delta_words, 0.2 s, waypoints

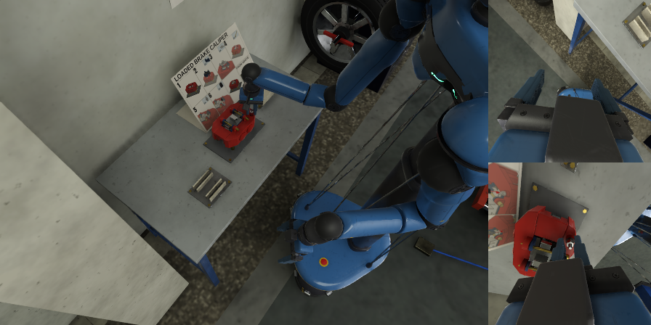R 11 1138 872, 0 100 0, 100 0 -7, 20. L 105 1071 281, -48 88 1, 1 0 100, 94. Base. Camera 1274, -2 88 48, 100 2 0

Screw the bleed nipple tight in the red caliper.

R right 0 ccw 26 L right 0
